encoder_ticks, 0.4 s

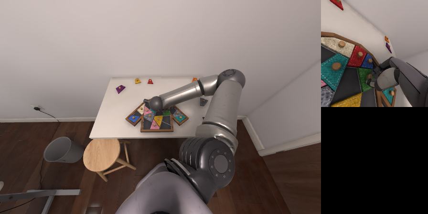R joints 117 73 37 130 -126 -94 143, 364 -316 29, 0 0 -100, 14 -99 0, 4, tips 13 26 104, 13 48 105, 6 37 56, -8 35 50. Torso joints 720. Base. Head -40 55. Camera 105 -48 602, 43 -36 -82, -64 -77 0
3376,2879,2474,3525,617,984,3672,4,13,26,104,13,48,105,6,37,56,-8,35,50,720,0,0,2048,1592,2679

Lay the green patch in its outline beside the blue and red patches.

3409,2901,2481,3537,632,958,3643,10,13,21,104,13,53,105,6,37,56,-8,35,50,720,0,0,2048,1594,2678
